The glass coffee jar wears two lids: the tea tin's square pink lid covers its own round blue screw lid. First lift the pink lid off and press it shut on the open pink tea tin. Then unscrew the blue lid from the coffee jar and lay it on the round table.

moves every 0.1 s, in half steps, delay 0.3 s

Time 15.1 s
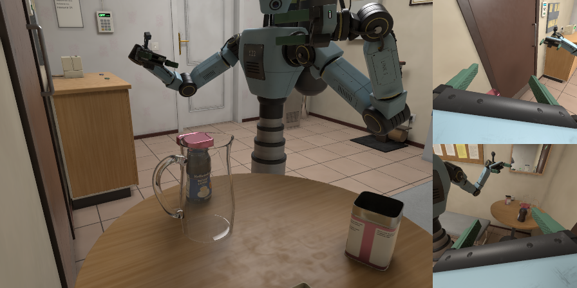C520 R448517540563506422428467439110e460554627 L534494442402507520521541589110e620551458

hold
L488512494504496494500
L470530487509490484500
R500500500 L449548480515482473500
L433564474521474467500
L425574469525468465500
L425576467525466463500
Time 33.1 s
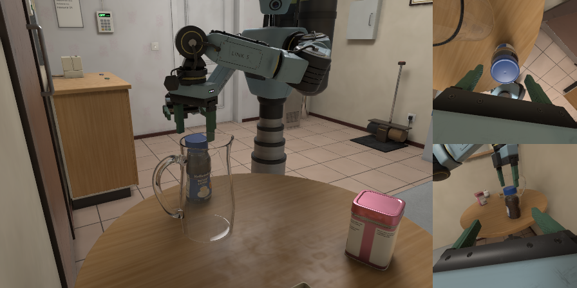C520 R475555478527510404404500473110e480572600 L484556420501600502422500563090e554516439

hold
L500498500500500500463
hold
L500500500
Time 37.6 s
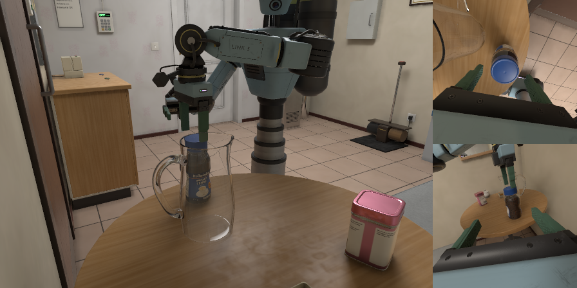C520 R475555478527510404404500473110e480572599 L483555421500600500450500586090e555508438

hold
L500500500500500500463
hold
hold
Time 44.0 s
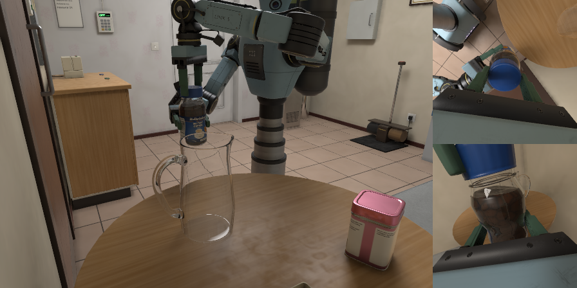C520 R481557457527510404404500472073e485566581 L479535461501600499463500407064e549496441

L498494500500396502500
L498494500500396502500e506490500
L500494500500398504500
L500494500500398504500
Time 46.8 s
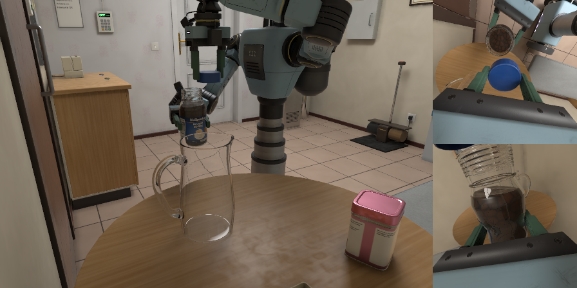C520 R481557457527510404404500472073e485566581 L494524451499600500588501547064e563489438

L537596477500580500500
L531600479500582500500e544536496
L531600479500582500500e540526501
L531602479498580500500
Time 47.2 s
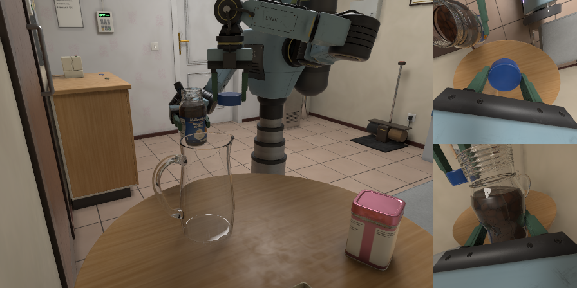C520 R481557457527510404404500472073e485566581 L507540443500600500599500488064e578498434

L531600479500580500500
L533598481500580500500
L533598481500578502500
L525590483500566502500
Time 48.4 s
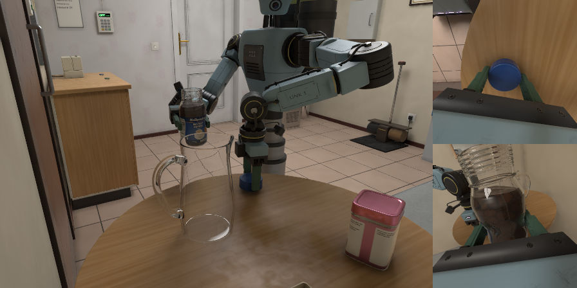C520 R481557457527510404404500472073e485566581 L521595433500600500521500402064e592514435

L500500500
L500496500
hold
hold
hold
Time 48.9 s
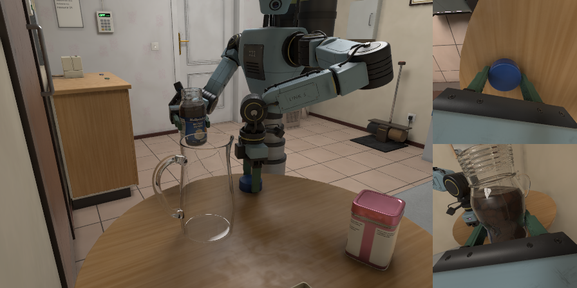C520 R481557457527510404404500472073e485566581 L521595434500600499521500402064e591514435

L500504500500500500524
hold
hold
L500500502
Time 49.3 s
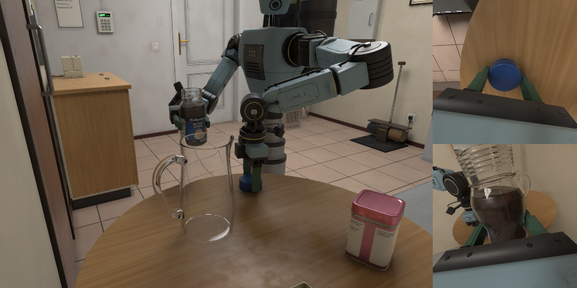C520 R481557457527510404404500472073e485566581 L521595433500600500521500402064e591514435

hold
L500500500
L500498500
L500478500
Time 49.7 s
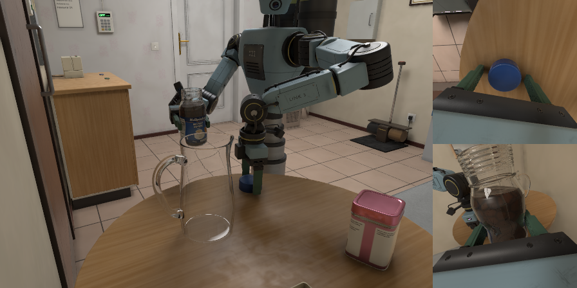C520 R481557457527510404404500472073e485566581 L521596434500600500521500402088e591514435

L500452500500502500500
L494430504498522502500
L486416511494548508500
L478412513490568510500
L475414515486580511500
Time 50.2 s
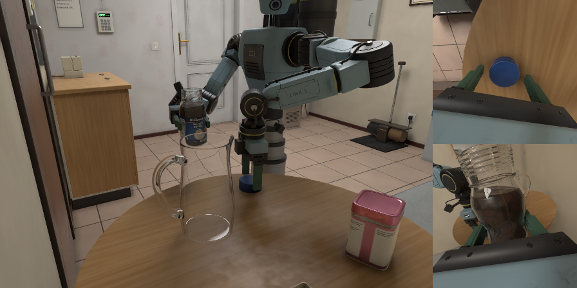C520 R481557457527510404404500472073e485566581 L521590433500600500521500402088e592513435

L473416515484584511500
L473416515482584511503
L473416515478582509500
L475416515476582507500e496474502
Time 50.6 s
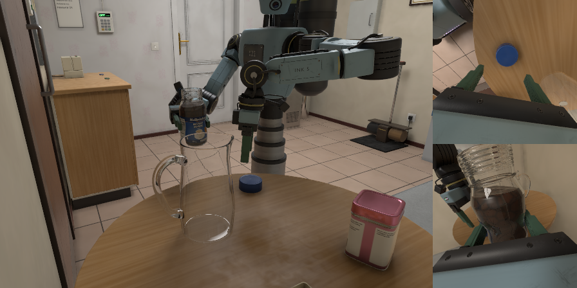C520 R481557457527510404404500472073e485566581 L517572436491599495474493404088e596509435

L473414515474582505500e492476498
L473414517472580505500e488478500
L471418517468580503500e482480499
L469418519466580501500e474478499
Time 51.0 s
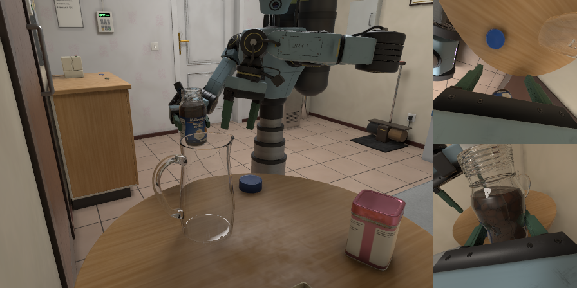C520 R481557457527510404404500472073e485566581 L511553439479597489423476440091e596505435

L457428528464578499500
L447440534462576499500
L436460542460576499500
L430480547458574498500
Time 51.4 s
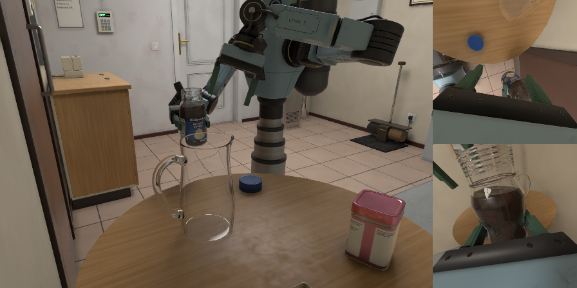C520 R481557457527510404404500472073e485566581 L504534443468593483405467502091e592501435

L428498549456572496500
L430508547456568496500e438484506
L447522538468550497500
L469536523482526499500
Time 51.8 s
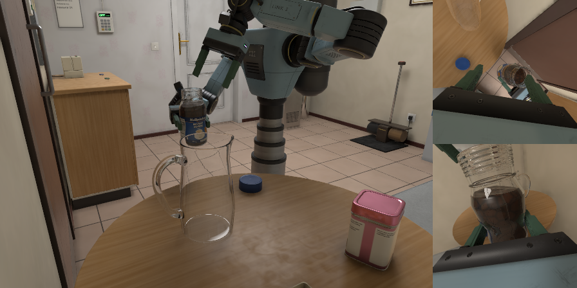C520 R481557457527510404404500472073e485566581 L490525452457587477424479562091e580496435

L486548511492510500500
L496548502498504500460
L500530500500500500460
L500510500500500500460
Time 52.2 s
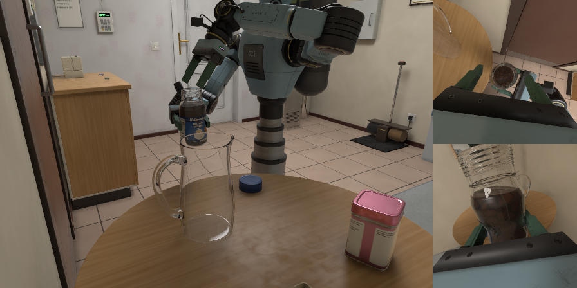C520 R481557457527510404404500472073e485566581 L479530460450582473452499588091e569495436

L500500502500500500471
L502500500
hold
hold
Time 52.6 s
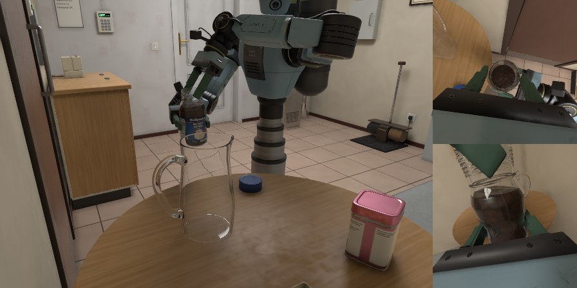C520 R481557457527510404404500472073e485566581 L478537461449582473454501589062e569498435

hold
R500498500500500500537
hold
R500502502
L498494502500500502500
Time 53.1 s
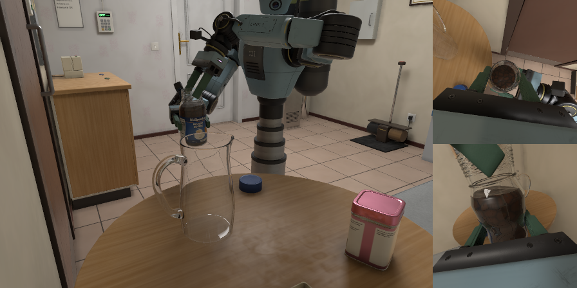C520 R481557457528510404404500472073e485566581 L478537461449582473454500589059e569498435

hold
L500496500
hold
R500500502
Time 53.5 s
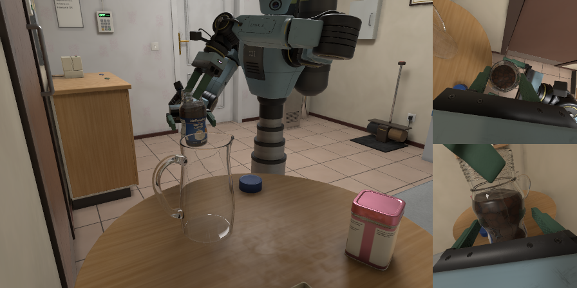C520 R481556457528510404404500472110e485566581 L478537461449582473454500589059e569498435

hold
R500500502
R498500508 L502500492
R493498526 L505508470500498500500
R488494546 L508516444500496500500
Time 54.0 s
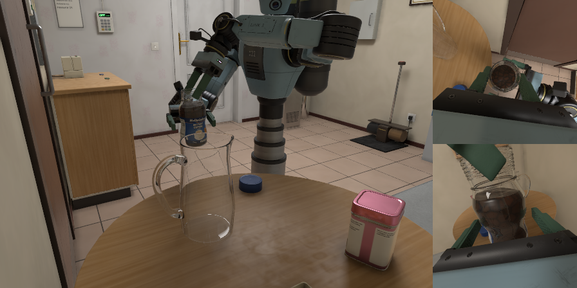C520 R481557457527510404404500472110e485566581 L478537461449582474454500589059e569498435

R480492567 L511524422500494500500
R477486579502500500500 L513528405500492500500
R477478581508500502500 L514532399500492500500
R477466577516500505500 L514530401500492500500
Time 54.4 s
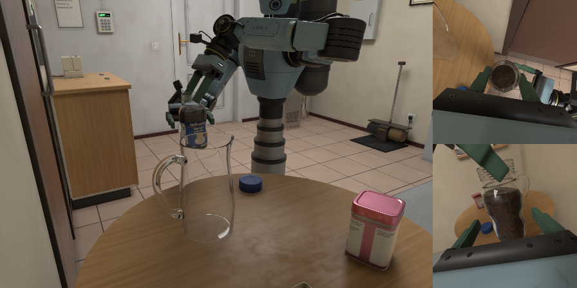C520 R479556463527510404404500473110e483568586 L479539454450582473453500588059e573500435

R479456569524500507500e451474540 L515530407500492500500
R482456557526500507500 L511534422498494502500
R487464540522500507500 L508540448e512506502
R493476524514500505500 L505542474500498500500
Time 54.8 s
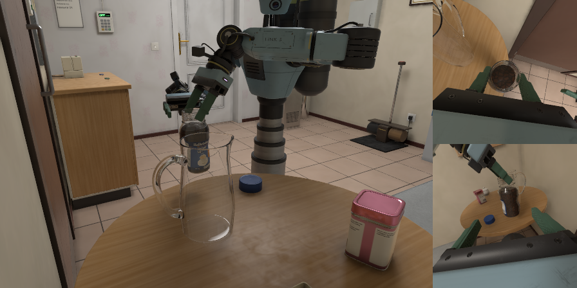C520 R475552480527517405404500473110e476569601 L481547432451582470448500585059e581504434

R496490512 L500534492
L500528500
R500498500 L500520502
L502512502
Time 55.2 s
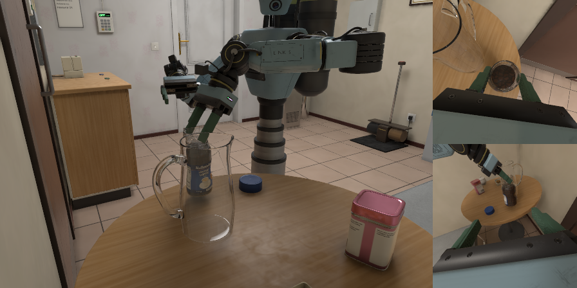C520 R472544489525533409404500473110e468563604 L483556420452582468445500583059e584507434

hold
hold
L500506500
hold
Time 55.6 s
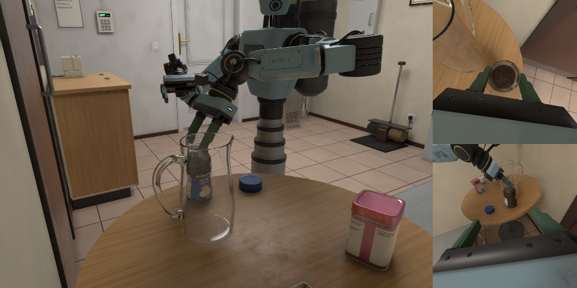C520 R472544490525534409404500473110e467562604 L483561420452582468445500583059e584508434

L500504500502500498533
hold
hold
hold
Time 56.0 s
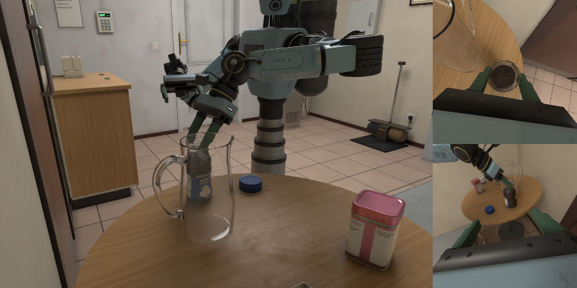C520 R472544490525533409404500473110e467563604 L483561420452581468445500583061e584508434

hold
hold
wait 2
L500490500
L502470502
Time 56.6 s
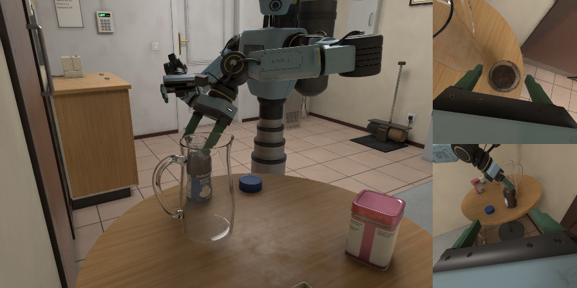C520 R472544490525533409404500473110e467563604 L483561420452582469445500583092e584508434

L512450508
L527436517
L539432527
L551438534
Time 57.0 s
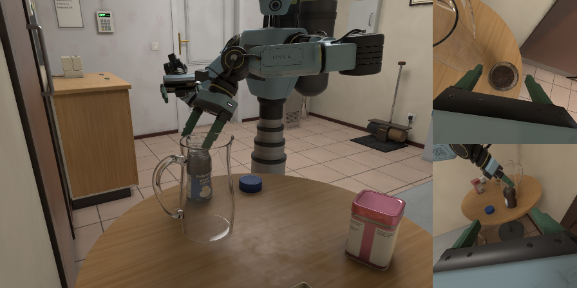C520 R472544490525533409404500473110e467563604 L484557420452582468445500583092e584507434

L551450536
L541466529
L525480517
L512492508
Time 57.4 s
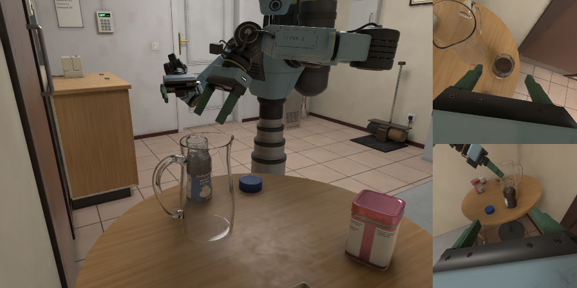C520 R472544490525533409404500473110e467563604 L493543426452582468445500583092e592505435

hold
hold
hold
hold
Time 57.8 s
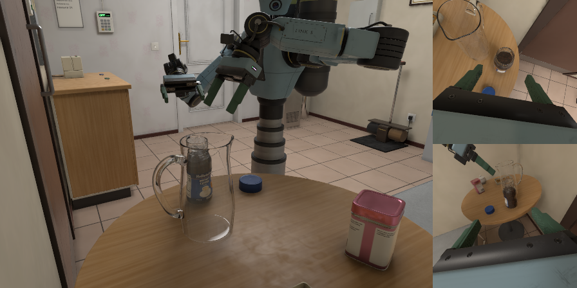C520 R472544490525533409404500473110e467563604 L498539429452582468445500583092e597505435

hold
hold
hold
hold
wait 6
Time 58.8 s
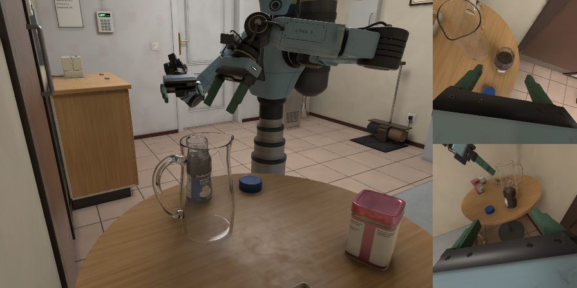C520 R472544490525533409404500473110e467563604 L498539429452582469445500583092e597505435

hold
hold
hold
hold
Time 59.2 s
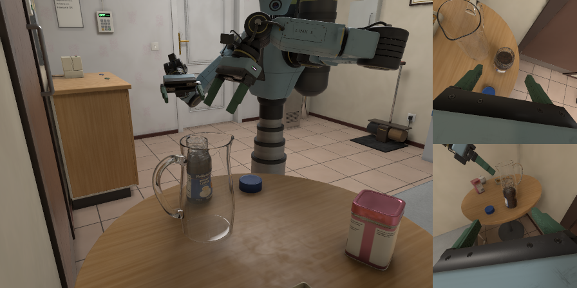C520 R472544490525533409404500473110e467563604 L498539429452582469445500583092e597505435

done
